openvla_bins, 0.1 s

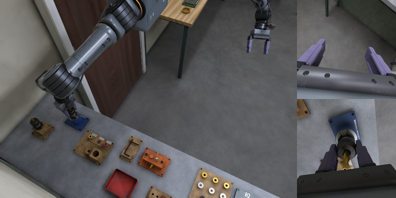R -430 66 1221, 3 55 83, 56 -70 44, 43. L 646 -283 1313, -8 99 15, -100 -7 -7, 94. Base. Camera 2018, -3 -55 -83

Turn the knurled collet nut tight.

128 128 128 129 151 163 90 128 128 128 128 128 128 255 128 128 128
